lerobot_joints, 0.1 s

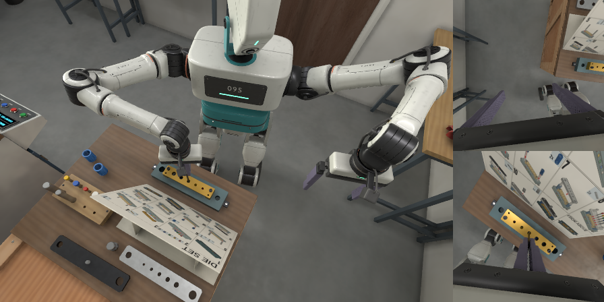R joints 108 37 -101 118 -77 84 65, 375 -125 131, 0 0 -100, 24 -97 0, 5. L joints -21 131 37 99 -51 92 -150, 407 330 298, 0 0 -100, 0 -100 0, 128. Torso joints 285. Base. Camera 678 58 910, -47 -6 -88, -19 98 4
{"right_j1.pos": 107.9, "right_j2.pos": 37.3, "right_j3.pos": -100.5, "right_j4.pos": 117.8, "right_j5.pos": -77.0, "right_j6.pos": 84.1, "right_j7.pos": 64.8, "right_grip.pos": 4, "left_j1.pos": -21.1, "left_j2.pos": 130.7, "left_j3.pos": 36.9, "left_j4.pos": 99.0, "left_j5.pos": -51.4, "left_j6.pos": 92.2, "left_j7.pos": -149.5, "left_grip.pos": 100, "t1.pos": 284.7, "forward.pos": 0.0, "left.pos": 0.0, "turn_left.pos": 0.0}

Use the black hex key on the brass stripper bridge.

{"right_j1.pos": 107.1, "right_j2.pos": 37.4, "right_j3.pos": -101.0, "right_j4.pos": 118.0, "right_j5.pos": -78.0, "right_j6.pos": 83.5, "right_j7.pos": 64.9, "right_grip.pos": 0, "left_j1.pos": -21.1, "left_j2.pos": 130.7, "left_j3.pos": 36.9, "left_j4.pos": 99.0, "left_j5.pos": -51.5, "left_j6.pos": 92.2, "left_j7.pos": -149.5, "left_grip.pos": 100, "t1.pos": 284.7, "forward.pos": -0.2, "left.pos": 0.0, "turn_left.pos": 0.0}
